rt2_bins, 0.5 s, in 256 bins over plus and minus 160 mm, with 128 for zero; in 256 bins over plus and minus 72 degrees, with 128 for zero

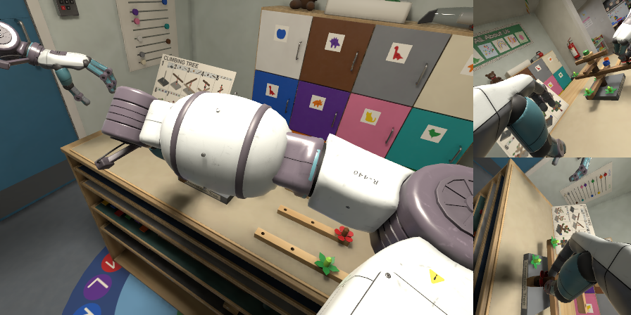R 671 84 178, 40 -31 -86, 64 77 2, 0, tips 22 44 152, 24 72 154, 9 55 79. L 747 488 243, 30 -29 -91, -66 62 -42, 74, tips 22 -11 153, 34 -105 155, 9 -105 155. Base. Camera 277 -255 572, 73 34 -59, 46 -88 7

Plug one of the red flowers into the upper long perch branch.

0 128 128 124 128 128 128 255 128 127 128 128 129 128 128 128 128 128 128 128 128 128 128 97 128 128 128 128 128 128 128 128 128 128 128 128
